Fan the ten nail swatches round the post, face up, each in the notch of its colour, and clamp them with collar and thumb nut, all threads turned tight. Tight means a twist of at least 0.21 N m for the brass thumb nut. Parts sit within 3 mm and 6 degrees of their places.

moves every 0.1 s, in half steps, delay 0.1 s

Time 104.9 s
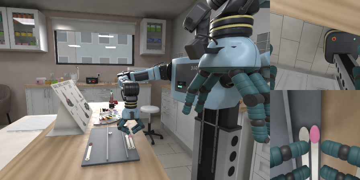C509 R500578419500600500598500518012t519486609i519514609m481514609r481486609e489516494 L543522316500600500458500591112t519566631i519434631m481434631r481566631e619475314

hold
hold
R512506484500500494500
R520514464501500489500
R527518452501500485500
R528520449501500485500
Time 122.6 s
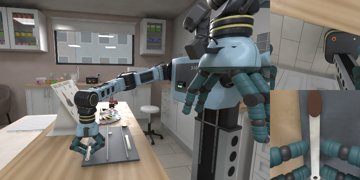C509 R459585387500600500598500518012t519486609i519514609m481514609r481486609e495518454 L543522316500600500458500591112t519566631i519434631m481434631r481566631e619474314

hold
Rt500505500i500495500m500495500r500505500
hold
Rt500505500i500495500m500495500r500505500
Rt500505500i500495500m500495500r500505500
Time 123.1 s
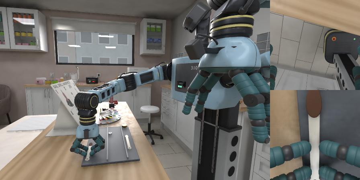C509 R459586387500600500598500518004t519490609i519511609m481511609r481490609e495518454 L543522316500600500458500591112t519566631i519434631m481434631r481566631e619474314

Rt500500499i500499499m500498499r500501499
Rt500501498i500497497m500497497r500503497
Rt500502497i500496496m500496496
Rt500503498i500496497m500496497r500505497
Rt500503499i500496498
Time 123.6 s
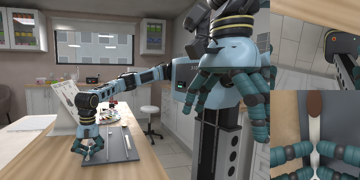C509 R459586387500600500598500518002t519491609i519509609m481509609r481491609e495518454 L543522316500600500458500591112t519566631i519434631m481434631r481566631e619474314

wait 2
R501482504
R502462506
R502444525500502500500e481474533
R503438549500506500500e471466566
R501436590500510500500e463468606
R504440623499514498500
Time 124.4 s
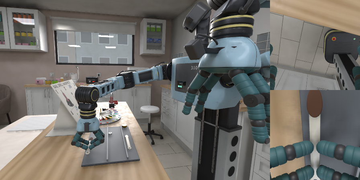C509 R459579389499600500599501517002t519491609i519509609m481509609r481491609e492514459 L543522315500600500458500591112t519566631i519434631m481434631r481566631e619474314

R503444646499516498500
R504450658501518497500
R504458663501518497500
R502466665501520497500
R501476668501520497500e531484641
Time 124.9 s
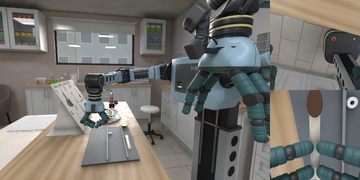C509 R459568416499600499600501506002t519491609i519509609m481509609r481491609e487510488 L543522316500600500458500591112t519566631i519434631m481434631r481566631e619475314

R499484668501522497500e544486639
R497490669501522497500e555484632
R497494669501520497500
R497498669501520497500
R497498669501520497500
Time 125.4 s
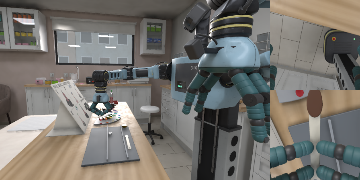C509 R458565449499600499600501492002t519491609i519509609m481509609r481491609e496507517 L543522316500600500458500591112t519566631i519434631m481434631r481566631e619474314

R497500669501520497500
R497500669502520499500
R497498667502520499500
R497498667502520499500
R498500664502520499500
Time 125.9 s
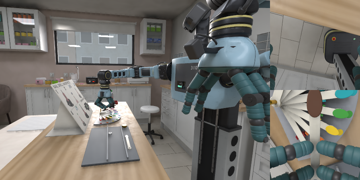C509 R456565485500600499597500477002t519491609i519509609m481509609r481491609e515504538 L543522316500600500458500591112t519566631i519434631m481434631r481566631e619474314

R499500660502520499500
R498502645502518499500
R498502625502516499500
R496506587503514501500
R494510552503512501500
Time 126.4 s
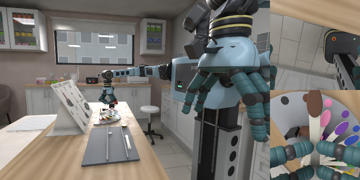C509 R456565513500600499594499466002t519491609i519509609m481509609r481491609e525502544 L543522316500600500458500591112t519566631i519434631m481434631r481566631e619474314

R493514525
R497514509
R499510503
hold
hold
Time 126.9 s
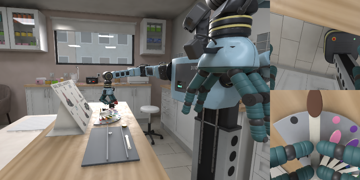C509 R454568519500600500592500461002t519491609i519509609m481509609r481491609e526502545 L543522316500600500458500591112t519566631i519434631m481434631r481566631e619474314

hold
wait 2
R503498497
hold
R503498497t500503498m500496498r500505496
hold
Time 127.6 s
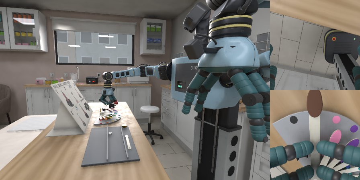C509 R454568519500600500592500461002t519491609i519509609m481509609r481491609e526502545 L543522316500600500458500591112t519566631i519434631m481434631r481566631e619474314

hold
hold
R495500483
R487500466
R480502450
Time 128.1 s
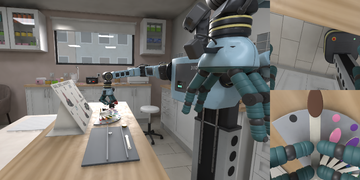C509 R453568517500600500592500461002t519491608i519510610m481510610r481491608e524502544 L543522316500600500458500591112t519566631i519434631m481434631r481566631e619474314

R478502444i500495496
R482502451
R487502464
R493502479
R497504490
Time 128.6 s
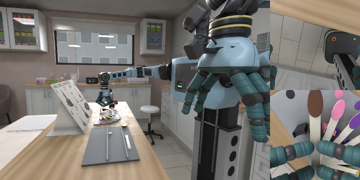C509 R450569508500600500592500461002t519491608i519510610m481510610r481491608e519504541 L543522316500600500458500591112t519566631i519434631m481434631r481566631e619474314

R501506497
R502508499
Rt500502499i500494495r500504497
hold
hold
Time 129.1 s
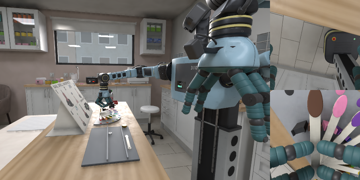C509 R449570508500600500592500461002t519491608i519510610m481510610r481491608e518504540 L543522316500600500458500591112t519566631i519434631m481434631r481566631e619474314

hold
R503506501
R503512501
R503516501
R503514501
hold
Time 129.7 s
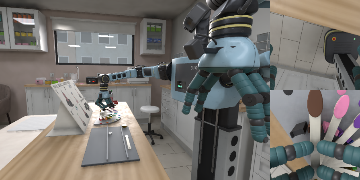C509 R449572508500600500592500461002t519491609i519510610m481510610r481491608e518504540 L543522316500600500458500591112t519566631i519434631m481434631r481566631e619474314

R502504499
hold
hold
hold
hold
R503508501
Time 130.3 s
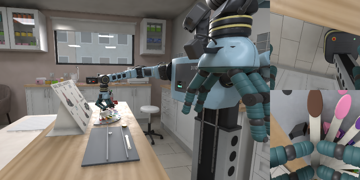C509 R449573508500600500592500461002t519491609i519510609m481510609r481491608e518505540 L543522316500600500458500591112t519566631i519434631m481434631r481566631e619474314

R503518501t500501499i500496496r500503498
R503518501t500501500i500498499m500499500r500501500
Rt500499500i500501500m500501500r500499500
Rt500497500i500504500m500504500r500497500
R503500501500502500500t500496500i500505500m500505500r500496500
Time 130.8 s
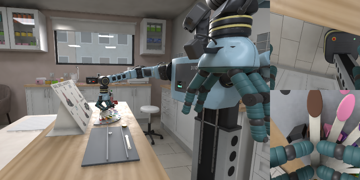C509 R449576508500600500592500461002t519491609i519510609m481509609r481491609e517505540 L543522316500600500458500591112t519566631i519434631m481434631r481566631e619474314

Rt500496500r500496500
Ri500502500
hold
Rt500499500
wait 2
R502472499
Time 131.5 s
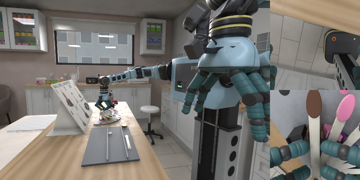C509 R449576508500600500592500460012t519486609i519514609m481514610r481486609e517505540 L543522316500600500458500591112t519566631i519434631m481434631r481566631e619474314

R504446494500498500500
R517430467500494500500
R534434435500488500500
R552454399500482500500
R566474372500476500500
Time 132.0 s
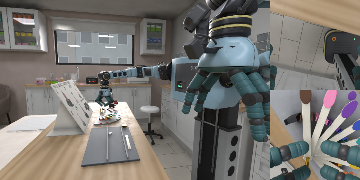C509 R452566502500600500593500464012t519486609i519514609m481514610r481486609e518504541 L543522316500600500458500591112t519566631i519434631m481434631r481566631e619474314

R574490357499474498500
R578496349499472498500e455506470
R580500349499472498500e445506459
R581502346499472498500e437508449
R582508348499472498500e428510433
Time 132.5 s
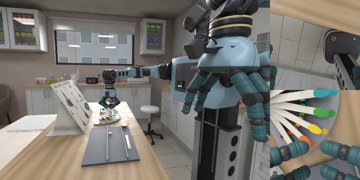C509 R466564474500600500598501481012t519486609i519514609m481514610r481486609e513505536 L543522316500600500458500591112t519566631i519434631m481434631r481566631e619474314

R580514349499472498500e424514419
R578524349498472501500e424520407
R578534351498472501500
R579544353497472499500
R576548358497472499500
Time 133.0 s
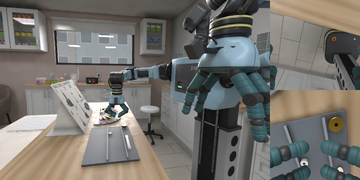C509 R482568444499600501600501500012t519486609i519514609m481514610r481486609e498508520 L543522316500600500458500591112t519566631i519434631m481434631r481566631e619475314

R570548371497476499500
R561542388497478499500
R550534413498484501500
R536526436498488501500
R523516461
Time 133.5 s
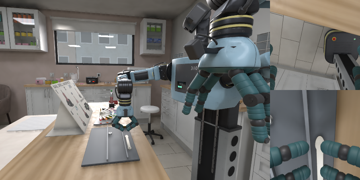C509 R494576421500600501599500515012t519486609i519514609m481514610r481486609e489515498 L543522316500600500458500591112t519566631i519434631m481434631r481566631e619475314

hold
hold
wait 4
R501500504
R499500504
hold
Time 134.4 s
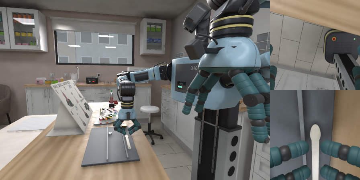C509 R496578417500600500598500517012t519486609i519514609m481514610r481486609e488516493 L543522316500600500458500591112t519566631i519434631m481434631r481566631e619475314

hold
hold
R510506484500500494500t500504500i500496499m500496499r500504500
R520514464501500489500t500501499i500497498m500497498r500502499
R527520452501500485500t500503501i500496500m500496500r500503501
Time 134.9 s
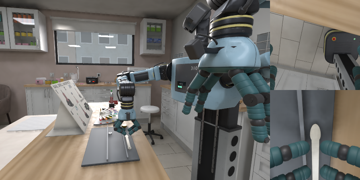C509 R496579416501600501599498517009t519488609i519513609m481513609r481488609e488516492 L543522316500600500458500591112t519566631i519434631m481434631r481566631e619475314

R528522449501502485500t500501500i500498499m500498499r500502499
R521520460501502489500t500502501i500499501m500499501r500501501
R515520474499500492500t500501499i500498499m500498499r500502499
R507518489t500501500i500500501m500500501r500500501e501504485
R503518497499500498500
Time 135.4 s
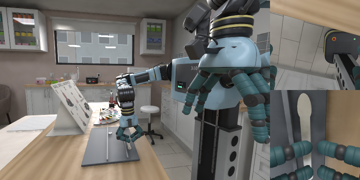C509 R500583407510599502598489517004t519490609i519510608m481510609r481490609e489520482 L543522316500600500458500591112t519566631i519434631m481434631r481566631e619475314

R503512501
hold
hold
R501502502
hold
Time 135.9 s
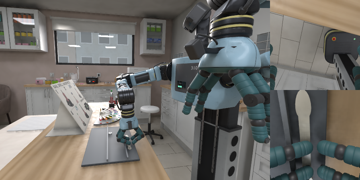C509 R501585407510599502598489516004t519490609i519510609m481510609r481490609e489520482 L543522316500600500458500591112t519566631i519434631m481434631r481566631e619475314

hold
R508502504
R512502505t500499501
R516502505
R516502505
R519502507
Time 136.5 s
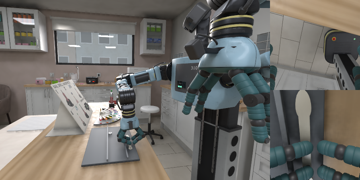C509 R502585407510599502598490516004t519490608i519510609m481510609r481490609e489520482 L543522316500600500458500591112t519566631i519434631m481434631r481566631e619475314

R516502505t500499502
R512502505
R508502504
R506502504
hold
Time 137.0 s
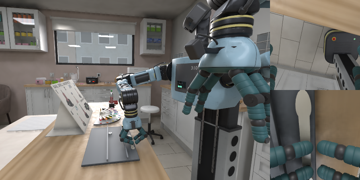C509 R504585407510599502598490517004t519490609i519510609m481510609r481490609e489521482 L543522316500600500458500591112t519566631i519434631m481434631r481566631e619475314

hold
R503502503
R503500503t500494502i500504500m500504500r500495500
R500488506t500493502r500494500
R496476514499500503500t500493502
R485468532497500509500t500495501r500499500
